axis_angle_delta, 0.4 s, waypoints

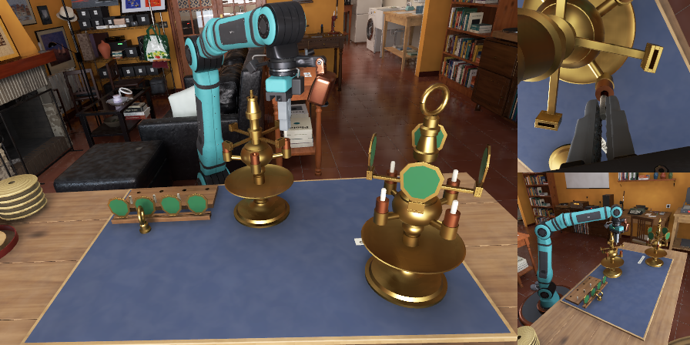R 533 458 1112, 0 -1 -100, -99 10 0, 7. Base. Camera 1294 641 1405, -83 -29 -47, -28 96 -8

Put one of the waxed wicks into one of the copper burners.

position: -0.1 0.0 -0.7; gripper: 0.7
base: 0.0 0.0 0.0
